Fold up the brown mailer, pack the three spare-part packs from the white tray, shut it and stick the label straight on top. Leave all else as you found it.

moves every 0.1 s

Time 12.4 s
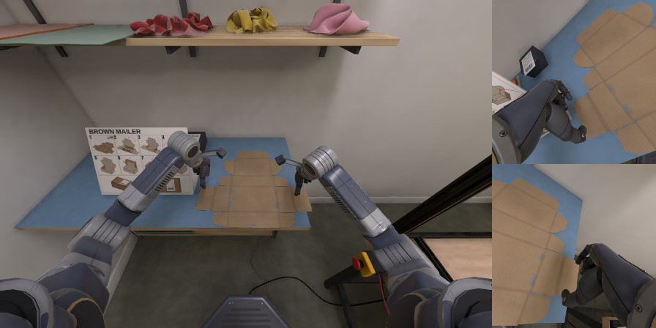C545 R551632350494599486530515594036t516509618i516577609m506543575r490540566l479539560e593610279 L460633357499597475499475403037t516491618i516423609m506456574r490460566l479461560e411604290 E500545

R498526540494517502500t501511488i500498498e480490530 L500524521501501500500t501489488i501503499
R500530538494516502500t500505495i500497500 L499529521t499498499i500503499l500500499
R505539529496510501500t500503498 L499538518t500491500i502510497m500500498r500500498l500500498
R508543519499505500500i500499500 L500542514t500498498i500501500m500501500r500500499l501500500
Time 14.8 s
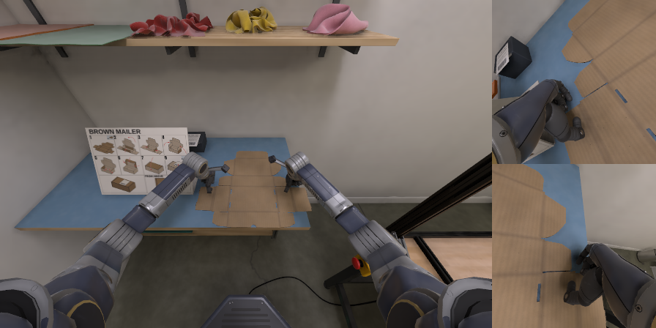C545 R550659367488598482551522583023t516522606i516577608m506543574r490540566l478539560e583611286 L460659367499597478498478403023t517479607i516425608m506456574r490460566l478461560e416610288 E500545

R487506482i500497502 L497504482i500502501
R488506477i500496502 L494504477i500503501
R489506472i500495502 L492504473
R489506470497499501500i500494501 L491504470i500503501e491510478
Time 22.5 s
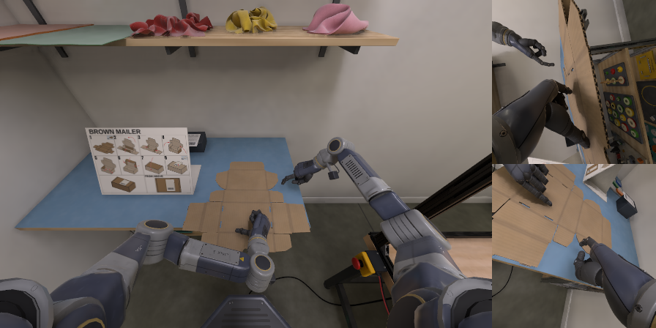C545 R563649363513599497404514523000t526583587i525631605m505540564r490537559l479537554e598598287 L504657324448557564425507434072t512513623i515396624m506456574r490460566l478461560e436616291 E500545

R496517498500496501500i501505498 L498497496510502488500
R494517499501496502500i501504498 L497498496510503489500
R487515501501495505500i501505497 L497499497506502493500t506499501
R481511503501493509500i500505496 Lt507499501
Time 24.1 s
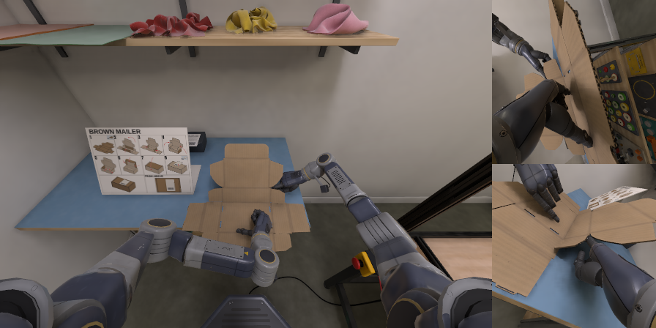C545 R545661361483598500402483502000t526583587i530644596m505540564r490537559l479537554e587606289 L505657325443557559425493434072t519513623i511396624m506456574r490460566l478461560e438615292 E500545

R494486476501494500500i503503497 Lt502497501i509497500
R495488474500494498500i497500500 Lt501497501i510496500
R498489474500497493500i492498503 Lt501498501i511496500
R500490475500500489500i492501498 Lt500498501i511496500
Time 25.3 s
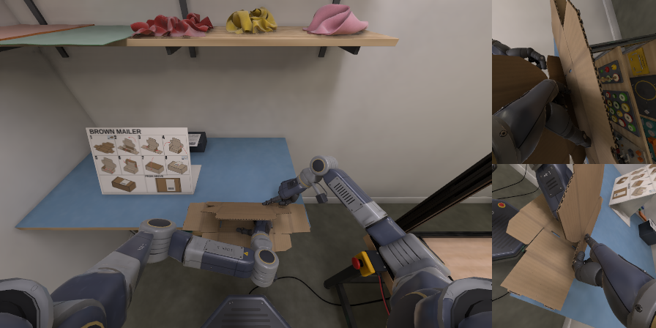C545 R545652341517599500402517505000t526583587i526650588m505540564r490537559l479537554e598608277 L505657325443557560425495434072t515512623i514394623m506456574r490460566l478461560e438615292 E500545

Ri514500497 Li514499500
R498502500499496503500t499501500i514500498
R498504506499494509500t499500500i514499499 L498506499i514500501
R499506512500493514500i510498500
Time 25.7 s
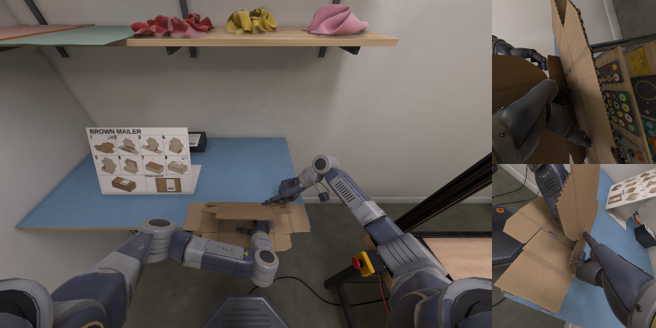C545 R545653344507600499400507502000t525584587i536650587m505540564r490537559l479537554e597609277 L505657325443556560426496433073t515512623i515393623m506456574r490460566l479461560e438615292 E500545

R500506517500494516500i501496506
R500508523500496515500i490490513 Li513501501
R499511530501498514500i485489514
R501506532501500508500i485488513 Li513502501
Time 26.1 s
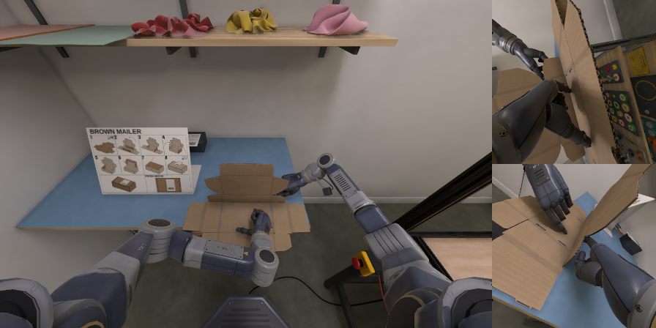C545 R544657355485599499401485498000t524584587i525640600m505540564r490537559l479537554e591608284 L505656325443557560426496433073t515512623i515393623m506456574r490460566l479461560e438615292 E500545

R506497530500501500500i492497504
R515490523500503495500i501504497 Li513502501
R525487512501505492500i506506494e510485505
R535486502501508491500i506504495e520490493 Li513503502
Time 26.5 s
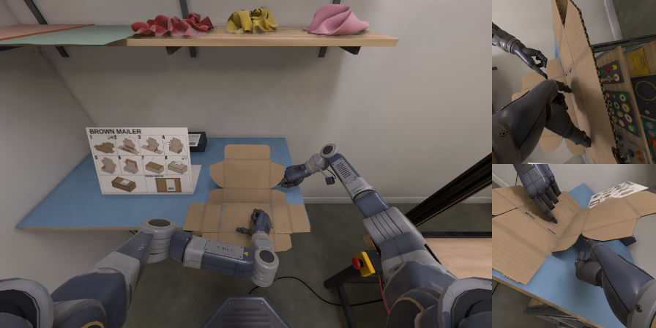C545 R553653363493600500400493503000t524584587i524642599m505540564r490537559l479537554e591601291 L505656325443557560426496433073t515512623i515393623m506456574r490460566l479461560e439615292 E500545

R541486495500510491500e524495484 Li513505502
R532487484499511493500e524502476 L497497499496500500500i512507503
R514486473499511495500 L494481500497501495500i512508503
R502485467499511496500 L492475500494502491500i509510503
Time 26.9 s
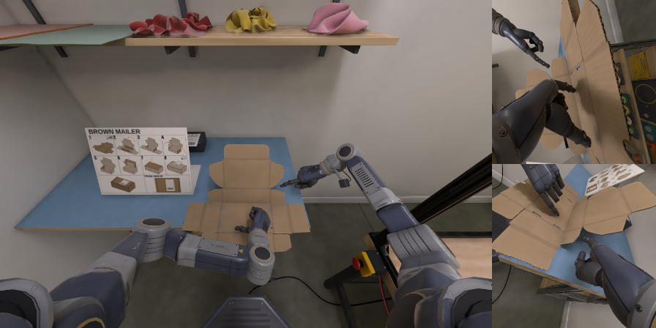C545 R563647354502600500402502520000t524584587i526643597m505540564r490537559l479537554e600602279 L503651325448562559425499434069t515512623i527400626m506456574r490460566l479461560e435614292 E500545

R498484464499511496500 L490479502490502490500i496501500
R497487464499512497500 L489487504487502490500i490495498
R497490466499512498500 L489491505487502490500i490493498
R497494469499512498500e503511470 L490492505487502490500i493495498e474493494
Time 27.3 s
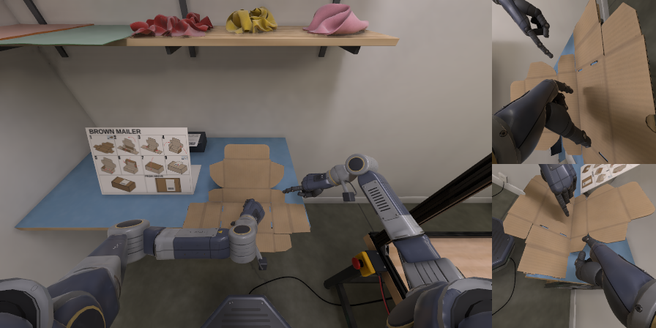C545 R563642339506600498407506537000t524584587i526643597m505540564r490537559l479537554e604609264 L500647327460579547423499437072t515512623i517395624m506456574r490460566l479461560e423612290 E500545

R496497470499512499500e500512471 L490492505487502490500e475492494
R495500471499513499500e496514470 L489493505487502489500e475493492
R494501471499513499500 L489493505486502489500
R494501472500513500500 L489493505486502490500
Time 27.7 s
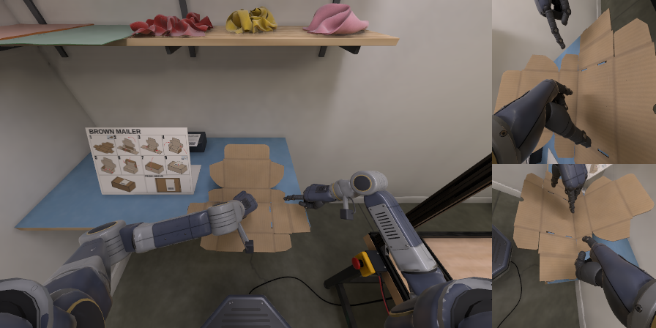C545 R561642327507600496417508555000t524584587i526643597m505540564r490537559l479537554e603615251 L496644329475592530420498440070t515512623i515399625m506456574r490460566l479461560e412609287 E500545

R495501472500513500500 L490494504487503490500
R495501472499513499500 L490494505487503489500
R495501471499512499500 L490494505487502489500
R495501471499512500500 L489494505487502490500
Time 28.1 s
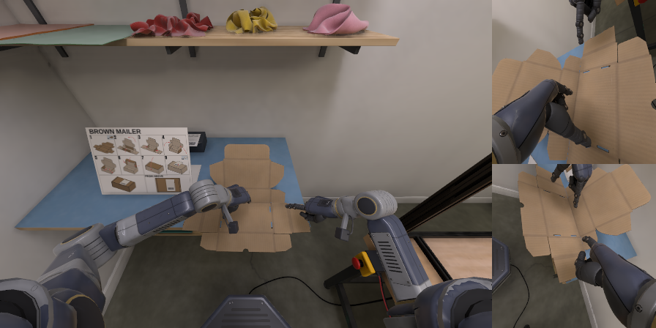C545 R559642314506600495429508570000t524584587i526643597m505540564r490537559l479537554e594623237 L493642331491599512418499443070t515512623i515399625m506456574r490460566l479461560e405606283 E500545

R495501472499513500500e477510469 L490494505486502490500
R496500480499510500500e484506478 L493495504490502492500
R498499491 L497498501496501496500
L500500499499500499500
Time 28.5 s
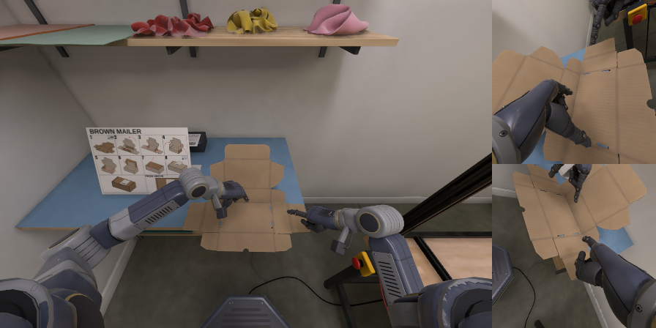C545 R558642308505600493438509578000t524584587i526643597m505540564r490537559l479537554e587626227 L491640332500600500417500445070t515512623i515399625m506456574r490460566l479461560e402605282 E500545

hold
hold
hold
hold
L499499498
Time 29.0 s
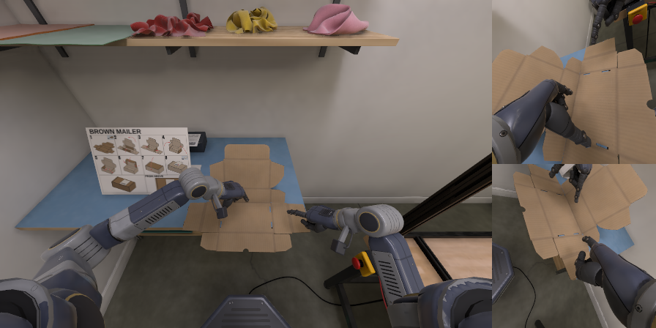C545 R558643308505600493437509578000t524584587i526643597m505540564r490537559l479537554e587626227 L491640332500600500417500445070t515512623i515399625m506456574r490460566l479461560e402605281 E500545

R500500499
hold
hold
B498500500
B489501499
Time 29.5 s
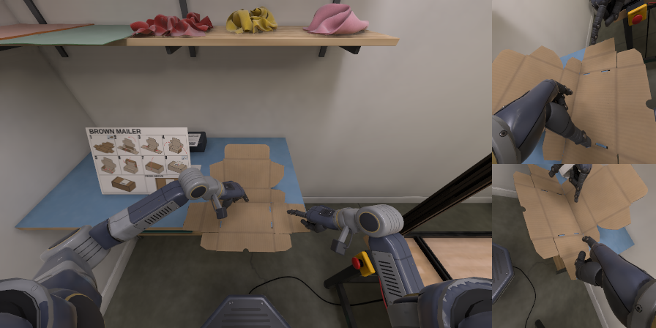C545 R558643308505600493437509577000t524584587i526643597m505540564r490537559l479537554e587626227 L490640331500600500417500445070t515512623i515399625m506456574r490460566l479461560e401605281 E500545

B474502498
B461503496
B457503496
B463503497
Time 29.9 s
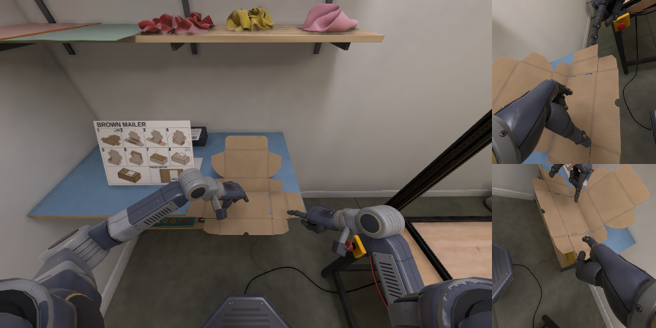C545 R558642308505600493437508577000t524584587i526643597m505540564r490537559l479537554e587626230 L491640331500600501417500445070t515512623i515399625m506456574r490460566l479461560e401605284 E500545

B478502498
hold
hold
hold
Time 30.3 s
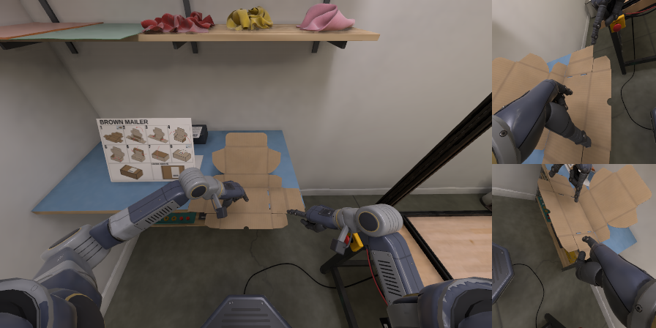C545 R558643308505600492437509577000t524584587i526643597m505540564r490537559l479537554e587626227 L490641331500600500417500445070t515512623i515399625m506456574r490460566l479461560e402605280 E500545

hold
hold
R500498496501500499500
hold
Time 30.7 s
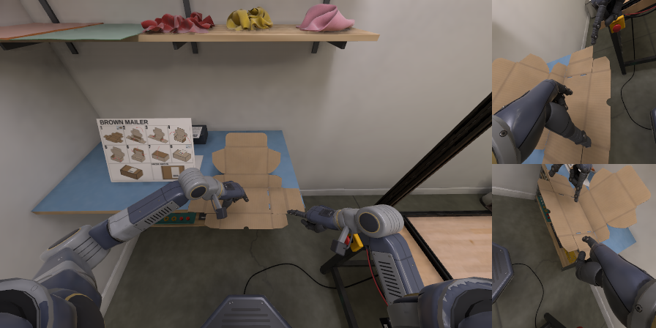C545 R558642308506600493438509578000t524584587i526643597m505540564r490537559l479537554e587626228 L490640332500600500417500445070t515512623i515399625m506456574r490460566l479461560e401605282 E500545

R499501501500500500500
hold
hold
R486504492e496501494 L501502508500508500500
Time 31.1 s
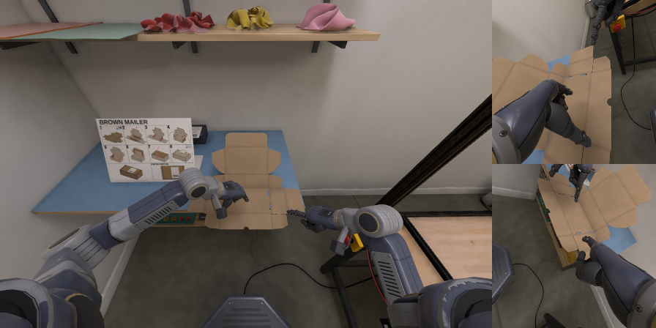C545 R557643308506600493438509578000t524584587i526643597m505540564r490537559l479537554e587626227 L491640332500600500416500446070t515512623i515399625m506456574r490460566l479461560e401605281 E500545

R472508487e510492489 L502505518500515500500
R467510485e522484490 L502506523500517500500
R468511484e524484496 L502506524500517500500
R468511484e521486502 L503505523500518500500
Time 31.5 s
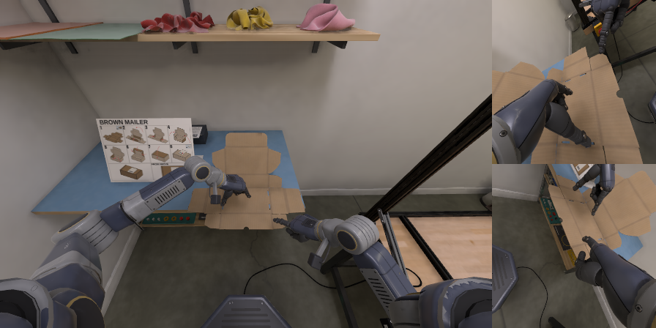C545 R543648301506600493438509578000t524584587i526643597m505540564r490537559l479537554e594621224 L492643342499600500405499470070t515512623i515399625m506456574r490460566l479461560e405600289 E500545

R468511484e519488509 L503505523500518500500
R469513486501499500500e517490514 L502506523501518499500
R473517488e515492517 L502509522501517499500
R478523492e514492518 L502520516500513500500
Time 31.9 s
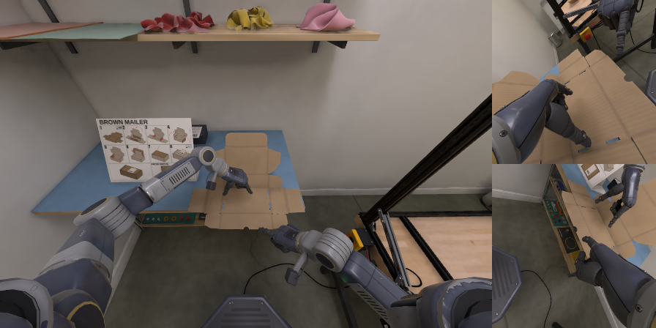C545 R530655296506600494437509577000t524584587i526643597m505540564r490537559l479537554e602616229 L493647352500600500400500495070t515512623i515399625m506456574r490460566l479461560e413597297 E500545

R483529495500500501500e512492519 L501530511500509500500
R489533498e511491519 L500528505
R494533502e510492521 L500519501501501500500
R497522514501501501500e504496523 L500509499
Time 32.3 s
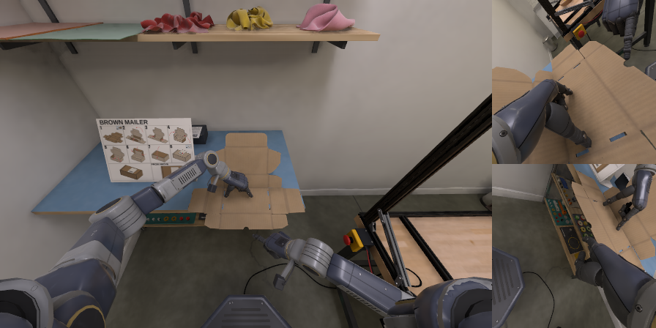C545 R526669297506600493437509577000t524584587i526643597m505540564r490537559l479537554e606613238 L493657355501600500400501501071t515513623i515398625m506456574r490460566l479461560e419599299 E500545

R498507524501503501500e496504519 L499507498i500495498
R497489518501504501500
R498477506501504500500 Li501494498
R497469502500505499500i499503497 Li501493498
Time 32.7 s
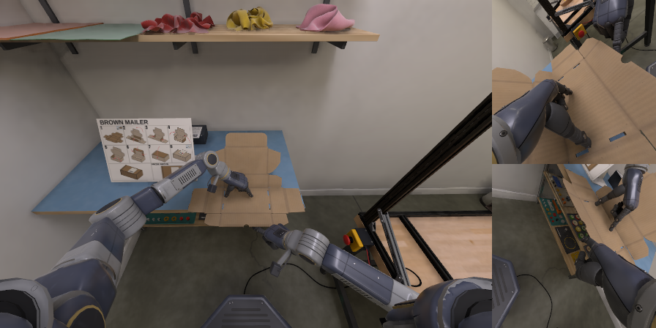C545 R525664303505600494441508580000t524584587i528641600m505540564r490537559l479537554e605614244 L493657355501600500400501501071t515513623i515397625m506456574r490460566l479461560e419600299 E500545

R495466503498507499500i498505494 Lt500498501
R494466508496508498500i497507492 Li501493498
R496468514494507496500i496509489
R497472519493505495500i496508489
